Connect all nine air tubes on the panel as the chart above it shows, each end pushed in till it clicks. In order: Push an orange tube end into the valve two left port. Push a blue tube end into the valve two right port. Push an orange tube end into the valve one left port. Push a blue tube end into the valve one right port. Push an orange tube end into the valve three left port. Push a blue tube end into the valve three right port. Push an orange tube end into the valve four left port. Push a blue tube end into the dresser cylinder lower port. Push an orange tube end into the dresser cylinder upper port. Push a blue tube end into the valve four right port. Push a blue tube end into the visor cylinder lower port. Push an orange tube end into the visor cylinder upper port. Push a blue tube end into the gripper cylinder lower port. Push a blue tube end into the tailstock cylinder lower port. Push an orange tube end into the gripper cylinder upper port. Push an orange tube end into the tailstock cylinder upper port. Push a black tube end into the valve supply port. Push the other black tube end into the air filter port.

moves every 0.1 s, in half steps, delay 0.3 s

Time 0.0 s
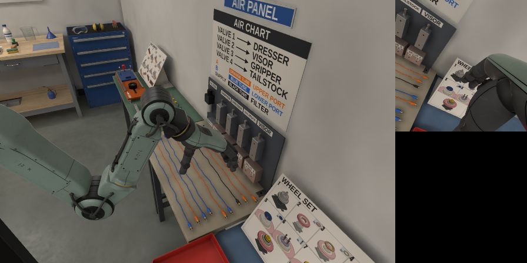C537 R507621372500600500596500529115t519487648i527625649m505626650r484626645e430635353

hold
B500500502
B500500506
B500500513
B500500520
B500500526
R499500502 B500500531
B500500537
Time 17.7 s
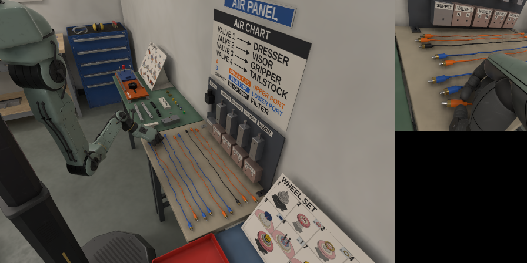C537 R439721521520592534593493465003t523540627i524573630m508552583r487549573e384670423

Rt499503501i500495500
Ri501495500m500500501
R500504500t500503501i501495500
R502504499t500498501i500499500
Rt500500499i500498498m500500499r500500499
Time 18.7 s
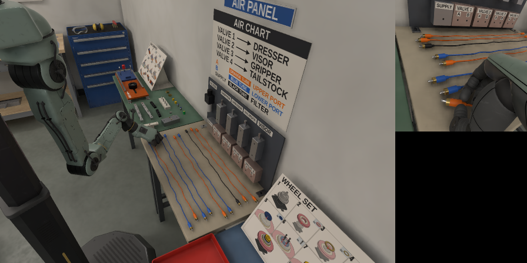C537 R439721521520592534593493465000t523542627i525568629m508552586r487549576e384670423

Ri501494498m500500496r500500497
Rm500500496r500501497
Rt500505498i501495498m500500498
Rt500502499i500499499m500500501r500500501
R500502500t500499500i500501500m500500503r500499502
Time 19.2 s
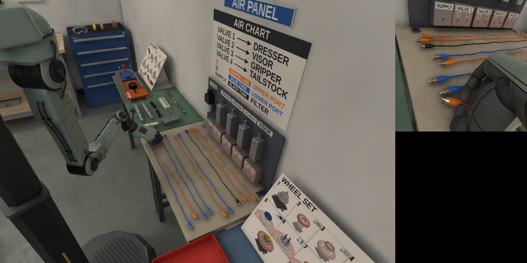C537 R439721521520592534593493465000t523543628i525568630m508552581r487549572e384670423

hold
Rt500498500i500501500m500500501
R502500506i500501500
R501500510t500497501i500503500
R502502512t500497501
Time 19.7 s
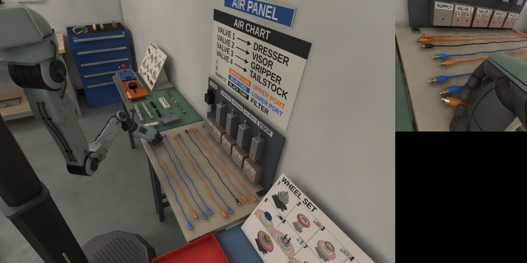C537 R439721521520592534593493465000t523542627i525569630m508552582r487548573e384670423

R503502511
Rt500497501
Rt500497501
hold
hold
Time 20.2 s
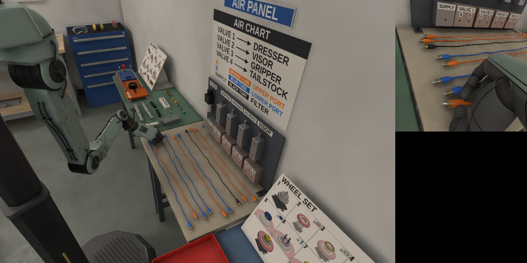C537 R440721523520592534593493465003t523540627i525572630m508552582r487548573e385670425

hold
hold
hold
Rt499500502i500498500m500500508r500500507
Rt499503502i500496501
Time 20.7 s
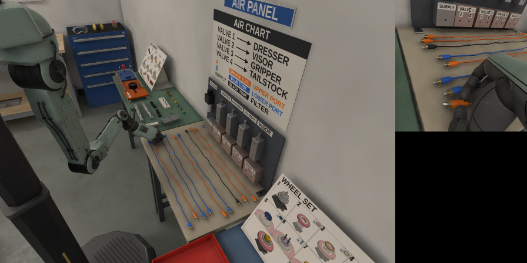C537 R440721523520592534593493465004t523539627i525572630m508552582r487548573e385670425

Ri500496501
Rt499500501i499500500
Rt499501499i500498498m500500499
Rt500504498i501495497m500500497r500500497
R502504499t500506497i501493496m500499496r500500496
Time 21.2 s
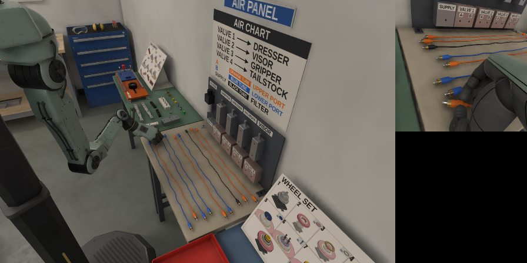C537 R440720523520592535593493465001t523541629i524570631m508552590r487548580e385670425

R502504499m500500496
Rt500507498i501495498m500500496r500500497
Rt500506498m500500496r500500497
Rm500500496r500500497
Rt500506498i501494498m500500496r500501497
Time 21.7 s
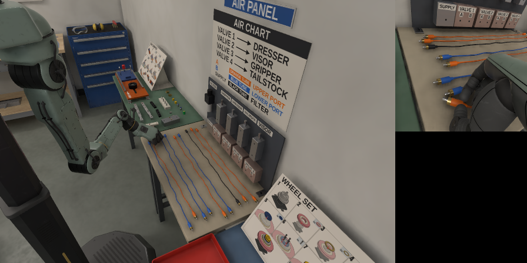C537 R440721523520592534593493465000t523542627i525568629m508552585r487548576e385670425

Rm500500496r500501497
Rt500504499i501496499m500500499r500500499
Rt500501500i500500499m500500502r500499501
Rt500499500i500501500r500499502
R500504500
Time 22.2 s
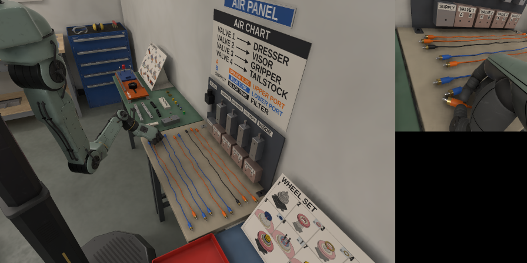C537 R440721523520592534593493465000t523542628i525568630m508552578r487549571e385670425

Rt500498500i500501500
Rt500498500i500501500
Rt500494501i499505500
Rt499493502
Rt499493501
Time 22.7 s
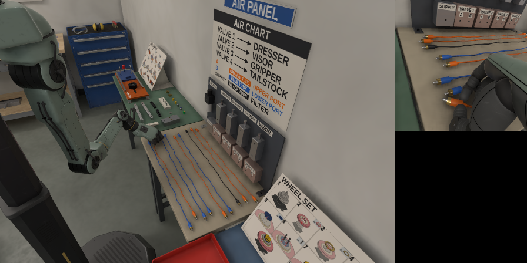C537 R440721523520592534593493465001t524541627i525570630m508552581r487548573e385670425

Rt499495501
R500502500t499496501
R500496500i500499500
R500490500
R500482500t499500501i500501500m500500501r500500501
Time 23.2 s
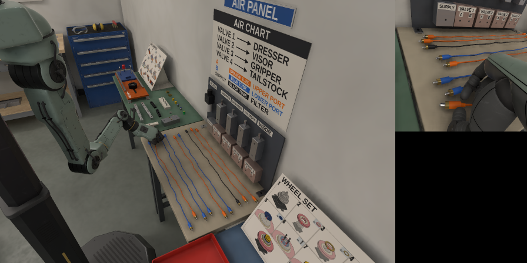C537 R440721523520592534593493465008t523536627i524574630m508552581r487548573e385670425

R500478500500496500500t500503500i500502500m500500505r500500504
R500478500501492502500t500503500m500500506r500500505
R503478497501486502500t500502500m500500506r500500505
R505480494501480502500
R504484493501476504500m499501502
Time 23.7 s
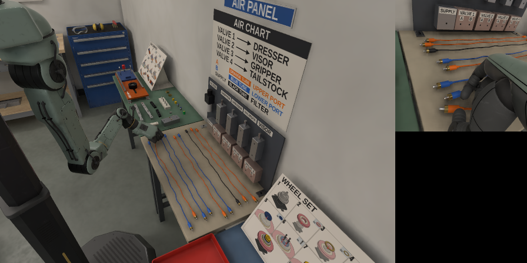C537 R440717523519592535594493467009t523535628i524575630m508552584r487548575e385670425

R504486493501476504500r500500501
R504488493501474504500m500500501
R504490493501474504500m500500501
R505490490501476504500
R505490490501478504500
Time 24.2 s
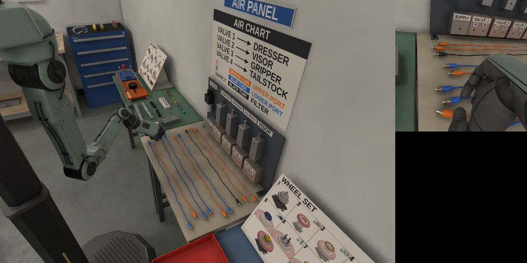C537 R440712522508592538599497487008t523537628i524576630m508553589r487548579e383670418

R503494491501482502500
R502500493501490502500
R501502496
R499502498500498500500
hold
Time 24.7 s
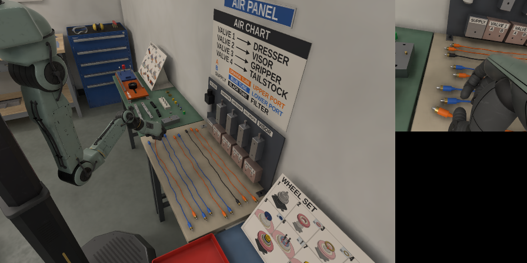C537 R441710519497592539600500508008t523537628i524576630m508552590r487548580e381670411

hold
R495508512502500493500
R489514524502498485500
R485518532501498483500
R486520529503498482500
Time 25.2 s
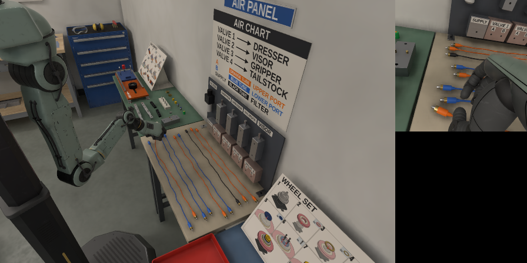C537 R441711520498592539600498509008t523537628i524576630m508552590r487548580e381670411

R493522517503498489500
R495522506
R496518501
R494512500
R487508500
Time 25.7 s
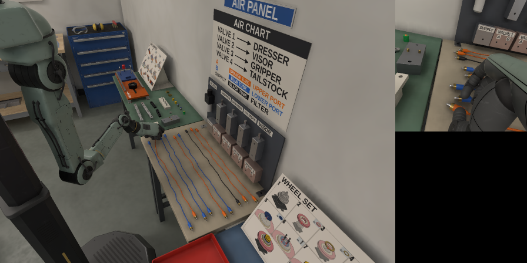C537 R438716526508591540598486511008t523537628i524576630m508552590r487548580e382670412

R483502499
R483500499
R483502499i500501501
R487506500498500507500
R491510498496500516500i499501501
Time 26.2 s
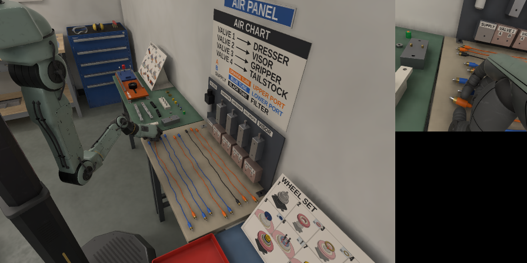C537 R435718526508591541598486511008t523537628i524576630m508552590r487548580e382670411

R496516499498500520500
R496520501497498518500
R498520499498498513500
R498520499498500507500i499503504
Ri498504505
